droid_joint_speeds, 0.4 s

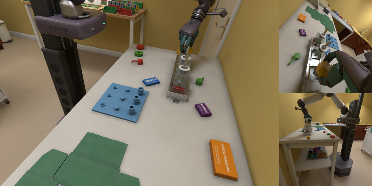R joints -22 62 -13 55 -16 87 133, 624 69 997, 0 0 -100, -42 -91 0, 52, tips 14 12 124, 25 79 125, 7 80 125, -10 43 56, -22 41 51. Torso joints 782. Base. Camera 582 -708 1289, -18 76 -63, 96 28 7

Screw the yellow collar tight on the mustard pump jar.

[-0.10, -0.45, 0.08, 0.87, -0.68, -1.11, -0.79, 0.29, 0.003, -0.017, 0.000, 0.000, 0.024, 0.000, 0.000, 0.019, 0.000, 0.001, -0.003, 0.014, -0.001, -0.002, 0.010, -0.001, 0.000, 0.000, 0.000]
